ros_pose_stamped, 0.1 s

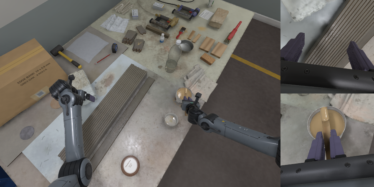R 583 -303 130, 75 -10 -66, -14 -99 0, 17. L 548 326 207, 19 -13 -97, -8 -99 12, 94. Base. Head 0 64. Camera 222 0 950, 44 0 -90, 0 -100 0
right_pose: {position: {x: 0.5827, y: -0.3027, z: 0.1299}, orientation: {x: 0.908, y: -0.065, z: 0.412, w: 0.028}}
right_gripper: {position: 0.0167}
left_pose: {position: {x: 0.5478, y: 0.3264, z: 0.2067}, orientation: {x: 0.992, y: -0.036, z: 0.099, w: 0.063}}
left_gripper: {position: 0.0940}
base: {forward: 0.0000, left: 0.0000, turn_left: 0.000}
head: {pan: 0.000, tilt: 1.116}

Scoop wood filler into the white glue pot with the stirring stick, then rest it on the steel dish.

right_pose: {position: {x: 0.5829, y: -0.3027, z: 0.1300}, orientation: {x: 0.908, y: -0.065, z: 0.412, w: 0.028}}
right_gripper: {position: 0.0000}
base: {forward: -0.0002, left: 0.0001, turn_left: 0.000}
head: {pan: 0.002, tilt: 1.116}
